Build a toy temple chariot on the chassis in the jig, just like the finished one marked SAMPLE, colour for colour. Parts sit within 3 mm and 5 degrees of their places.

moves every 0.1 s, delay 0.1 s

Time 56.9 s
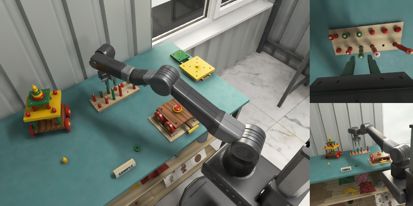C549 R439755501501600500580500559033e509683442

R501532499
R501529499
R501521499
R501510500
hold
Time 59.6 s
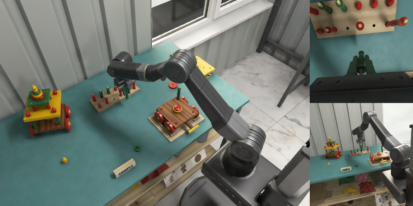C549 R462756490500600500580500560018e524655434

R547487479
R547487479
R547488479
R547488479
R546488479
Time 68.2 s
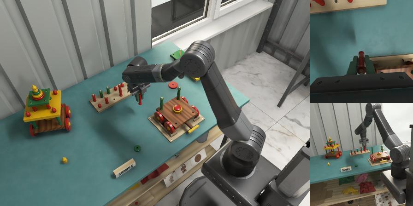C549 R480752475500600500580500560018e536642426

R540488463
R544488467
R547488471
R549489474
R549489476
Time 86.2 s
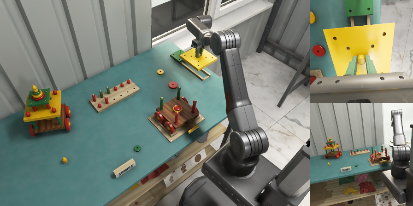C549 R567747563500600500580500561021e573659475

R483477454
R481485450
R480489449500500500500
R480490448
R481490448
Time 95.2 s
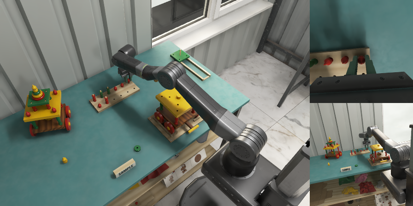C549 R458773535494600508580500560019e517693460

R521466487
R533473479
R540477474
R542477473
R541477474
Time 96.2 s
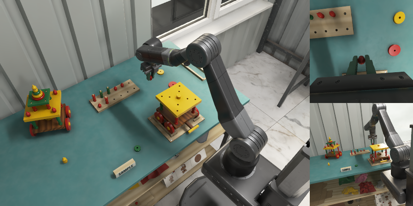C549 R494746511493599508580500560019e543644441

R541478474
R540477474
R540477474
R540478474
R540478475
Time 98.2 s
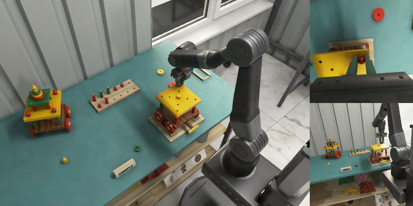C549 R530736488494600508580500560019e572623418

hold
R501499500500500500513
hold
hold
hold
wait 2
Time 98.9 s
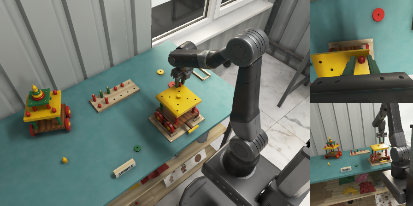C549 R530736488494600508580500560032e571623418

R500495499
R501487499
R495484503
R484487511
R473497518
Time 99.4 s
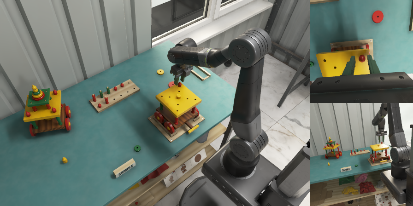C549 R527730490494599508580500560032e571623418

R465509524
R461517527
R460519527
R460519526
R460519525
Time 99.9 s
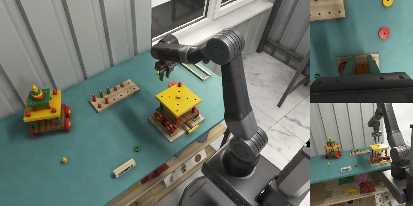C549 R509737503495600507580500560032e558631430

R459519523
R458518522
R457518520
R457519519
R455519517
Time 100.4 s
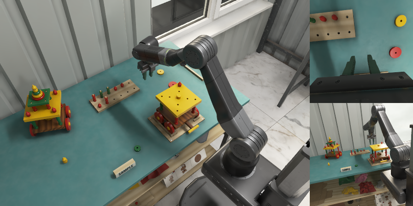C549 R486748515495600507580500560032e540647443

R455518515
R455518514
R454519513
R455519513
R456519513
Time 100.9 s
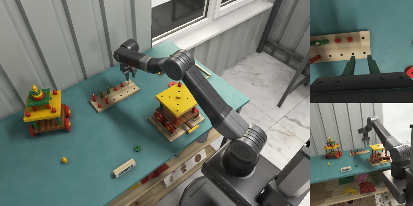C549 R461759524495600507580500560032e523670451

R465519510
R481518505
R494512502
hold
R500500500
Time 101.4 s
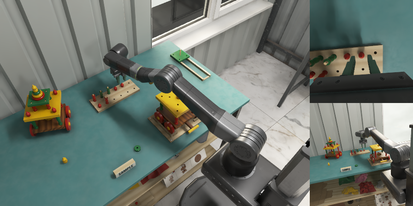C549 R448768528494600508580500560032e513693455

hold
hold
R501508499
R501517499
R502521500
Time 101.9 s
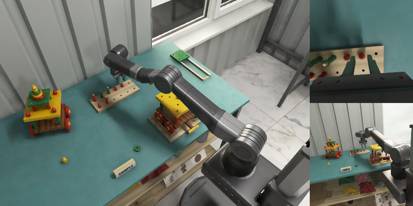C549 R448770528494600508580500560032e513694455

R502519500
R502511499
hold
hold
R501499500500500500480
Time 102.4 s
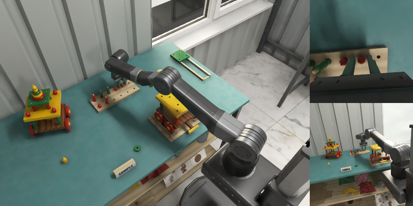C549 R448777528494600508580500560032e512697456

hold
hold
hold
hold
hold
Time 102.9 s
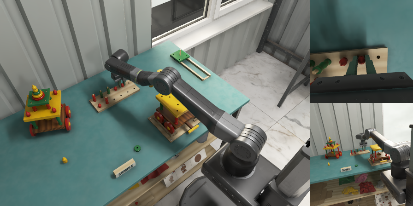C549 R448777528494600508580500560020e512697456

R501497499
R501491499
R502483498501500500490
R506472494
R513463488500500500500
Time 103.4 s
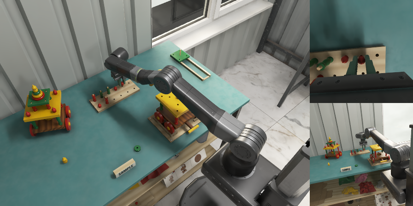C549 R448772527494599509580500560019e513695456

R523465478
R532472468
R537475464
R538474464
R537475465
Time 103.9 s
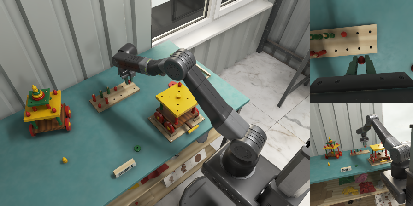C549 R463756513494599509580500560019e523665446

R536475465
R536476465
R537475465
R537475465
R536475465
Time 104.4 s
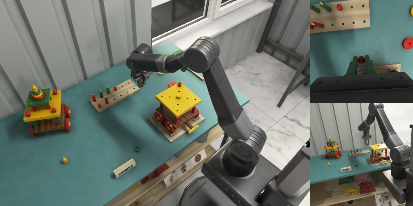C549 R482743494494599509580500560019e540641431

R536475465
R536475465
R536475465
R534478467
R525490476
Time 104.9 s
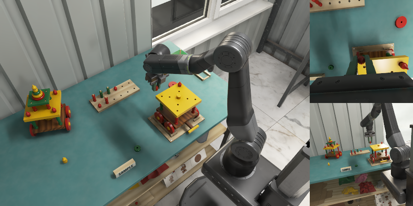C549 R503729473494599509580500560019e564624412

R514503487
R505506495
hold
hold
R501505500
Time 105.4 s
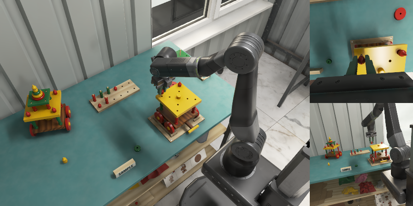C549 R507730469494600508580500560019e567623410

R501510500
R501511500
R501508500
R501507500
R501506500
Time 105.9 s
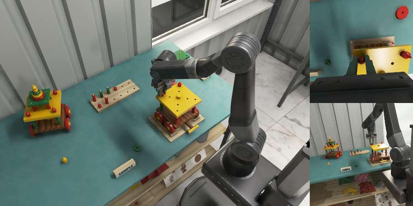C549 R507735469494599508580500560019e564623411

R500504499
R501501499
hold
R501499500
R501499500500500500513
hold
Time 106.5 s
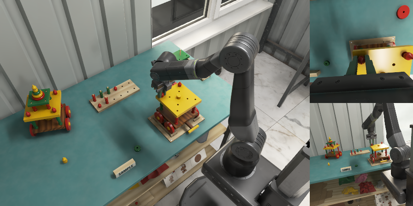C549 R507736469494599508580500560019e564624412

hold
hold
R500498499
R500491499
R499484501
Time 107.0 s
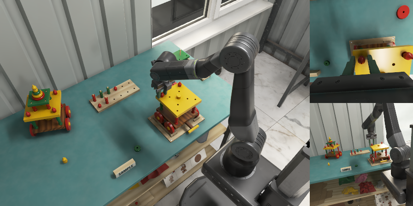C549 R507735469494600508580500560032e564624412

R489485509500500501500
R477493517
R468507524501500501500
R462516528
R460521530501500501500
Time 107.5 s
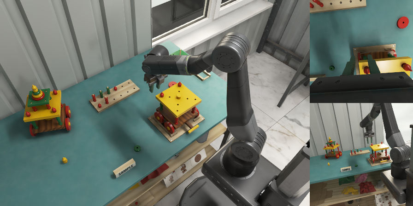C549 R496733478493599509580500560032e559626415

R460521530502500501500
R461521529
R461520529
R461521529501500502500
R461521529502500502500
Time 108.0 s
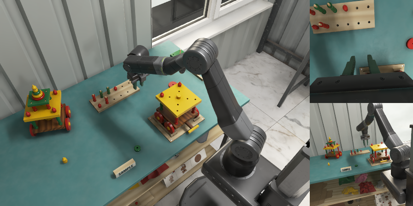C549 R474745494493599510580500560032e538641429

R461520529502500502500
R460520529
R460521530502500502500
R460521529
R461521529
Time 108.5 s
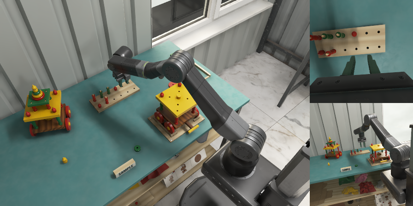C549 R452757511491599513580500560032e521663441

R464521527501500502500
R476520518
R489517508501500501500
R497509502
hold
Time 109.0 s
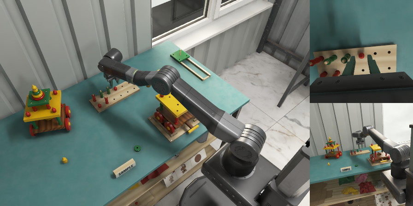C549 R439767521490599514580500560032e510690449

hold
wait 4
R502498500
hold
hold
R501499499
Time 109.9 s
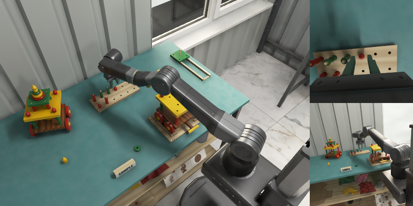C549 R439767521489598514580500560032e510690449

hold
R501504499
R501513500
R501519500
R501521500
R502516499
R502507499
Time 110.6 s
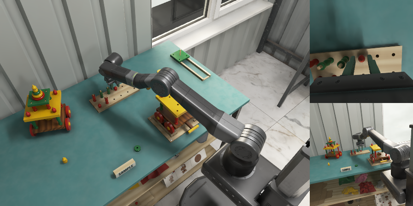C549 R438775521489598514580500560032e509693450

hold
hold
R501499500500500500480
hold
hold
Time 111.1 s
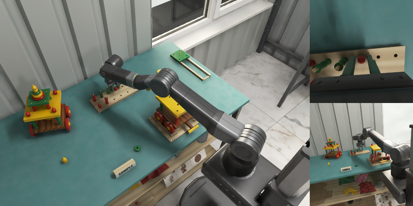C549 R439777521489598514580500560032e509694450

R501499499
hold
hold
R501495500
R501487500500500500490
R502475498
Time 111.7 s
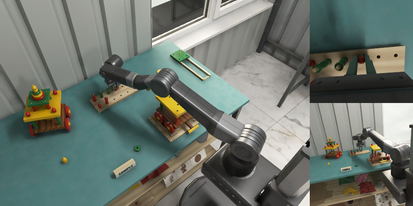C549 R439776521489598514580500560020e509694450

R504463495
R511460485
R521468471
R529476460
R532480457
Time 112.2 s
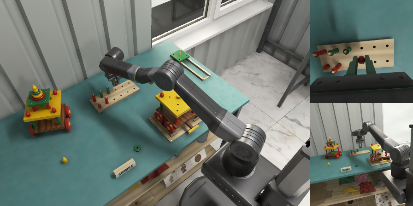C549 R444759512489598514580500560019e517669441

R532481457
R531482457
R533482458
R534482459
R536481460
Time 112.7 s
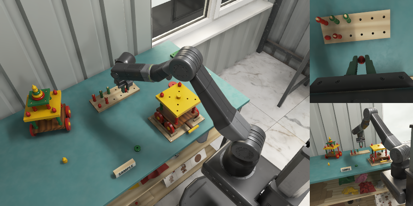C549 R459750490489598515580500560019e528649429

R538481462
R540481465
R541482467
R543482469
R545481471
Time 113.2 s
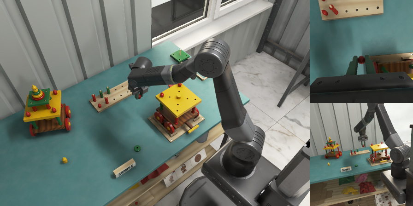C549 R480740470489598514580500560019e547631415

R546481473
R547482475
R548482476
R548482477
R547484478
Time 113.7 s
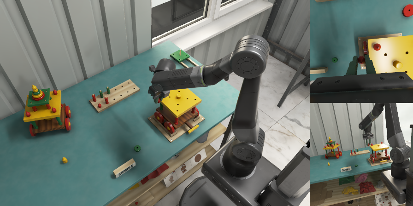C549 R504731455489598514580500560019e572620402

R547489478
R537499483
R520511491
R506514497
R501508499
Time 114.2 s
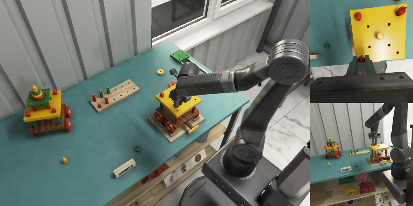C549 R525728445489598514580500560019e592617394

hold
hold
hold
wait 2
R499501501
hold
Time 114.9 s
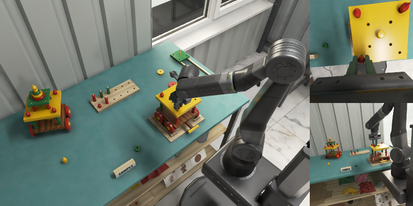C549 R525730445489598514580500560019e591617394

hold
hold
R501504500
R501508500
R500509500
R500508500
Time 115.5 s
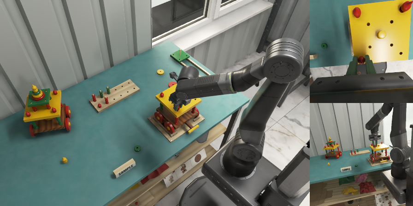C549 R525733445490598514580500560019e589617395

R500507500
R500506500
hold
R501501500
hold
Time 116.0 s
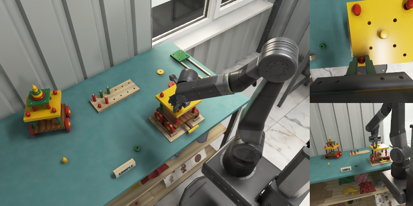C549 R525736445489598514580500560019e587618396

hold
R500500500500500500513
hold
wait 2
R501500500
hold
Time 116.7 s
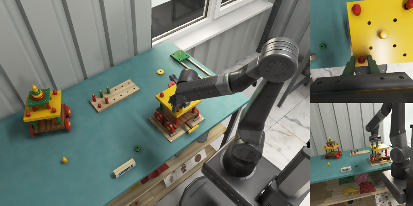C549 R525736445489598514580500560032e587618396

R500498500
R500491500
R499483500
R492476503
R483475507
R469491512
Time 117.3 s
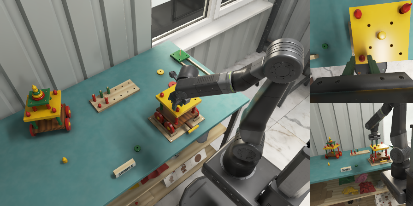C549 R523729446489598514580500560032e590617394

R459509516499500499500
R453518518
R453518518
R454517517500500500500
R455517517499500500500
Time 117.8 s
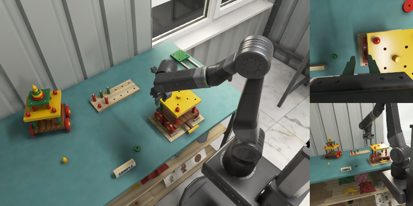C549 R502732454491599513580500560032e569621403

R455517517
R455517517
R454517517500500500500
R454516517499500500500
R455516517
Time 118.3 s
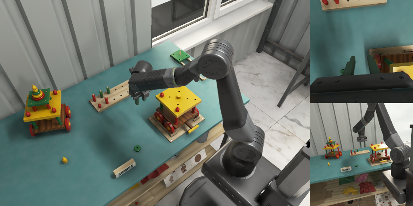C549 R477742464492599512580499560032e545632413

R455516518500500500500
R455517517500500500500
R455517517499500500500
R456516517
R456516518
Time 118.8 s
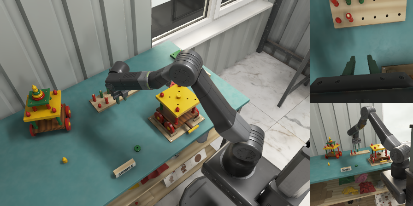C549 R452751474493599510580500560032e524650422

R455517517500499500500
R455517517499500500500
R457516516499500500500
R461515515
R473516511
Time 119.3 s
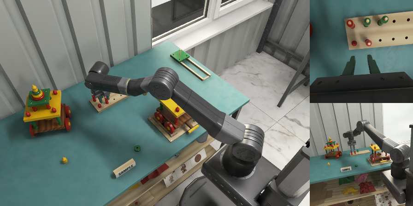C549 R427761484495600508580499560032e505678430

R486516506
R496509502
R500503500
R501499500
hold
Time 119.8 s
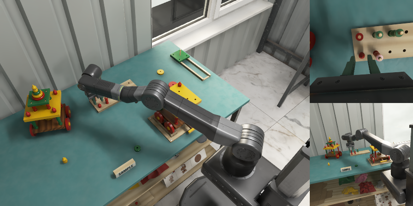C549 R419768487494599508580500560032e499694432

hold
R501506500
R502515500
R502520500
R502519500
R502512500
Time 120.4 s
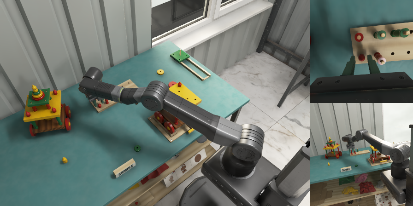C549 R419773487494599508580500560032e499697432

hold
hold
R501499499500500500480
hold
hold
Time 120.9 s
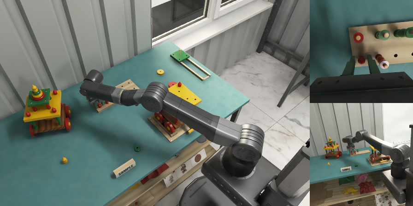C549 R419777487494599508580500560031e498698433

hold
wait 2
R502496500500500500490
R502489500
R502478500
R502463500
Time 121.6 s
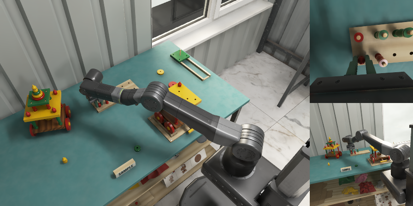C549 R419774487494599508580499560019e499697432

R506454500
R517452500
R530458501
R543469502
R552480503
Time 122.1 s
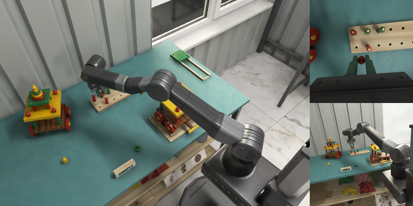C549 R428752487494599509580500560019e505679431

R555484503
R555485503
R555485503
R555485501
R556485500
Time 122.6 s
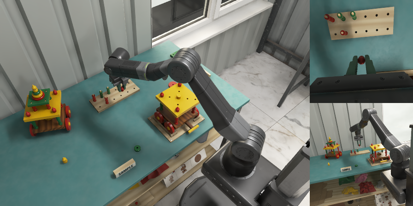C549 R457744488494599509580500560019e525652429

R555485498
R554485496
R554485493
R554485491
R554484489
